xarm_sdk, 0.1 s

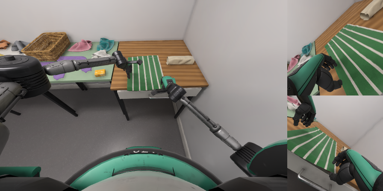R 523 -131 851, 36 2 -93, 93 3 36, 28, tips 15 25 124, 21 69 126, 4 68 125, -13 69 122, -27 71 110. L 629 102 862, 0 0 -100, -100 4 0, 46, tips 15 -16 124, 21 -78 126, 4 -77 125, -12 -77 122, -28 -79 109. Base. Head 0 52. Camera 103 0 1349, 57 0 -82, 0 -100 0
right.set_servo_cartesian([523.0, -130.6, 850.9, 158.8, -0.1, 92.2])
right.set_gripper_position(247)
right.move_thumb(14.7, 25.4, 124.4)
right.move_index(20.9, 68.5, 125.5)
right.move_middle(4.1, 68.2, 125.1)
right.move_ring(-12.6, 68.8, 121.9)
right.move_little(-27.3, 71.3, 109.6)
left.set_servo_cartesian([629.5, 102.4, 862.0, 179.9, 0.0, -92.4])
left.set_gripper_position(409)
left.move_thumb(15.4, -16.4, 124.3)
left.move_index(21.0, -77.7, 125.6)
left.move_middle(3.9, -77.5, 125.2)
left.move_ring(-12.3, -77.5, 121.6)
left.move_little(-27.6, -79.4, 109.2)
base.move(0.0, 0.0, 0.0)
head.move(0.0, 51.5)

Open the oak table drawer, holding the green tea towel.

right.set_servo_cartesian([510.7, -129.5, 830.8, 156.7, -0.6, 92.2])
right.move_thumb(14.8, 25.1, 124.5)
right.move_index(20.9, 67.8, 125.5)
right.move_middle(4.2, 67.8, 125.3)
right.move_ring(-12.6, 69.5, 121.9)
right.move_little(-27.3, 71.2, 109.6)
left.set_servo_cartesian([642.6, 99.4, 850.6, 179.9, 0.0, -91.9])
left.move_thumb(15.4, -16.5, 124.2)
left.move_index(21.0, -77.7, 125.2)
left.move_ring(-12.3, -77.5, 121.5)
left.move_little(-27.5, -79.6, 109.2)
base.move(-0.3, 0.0, 0.0)
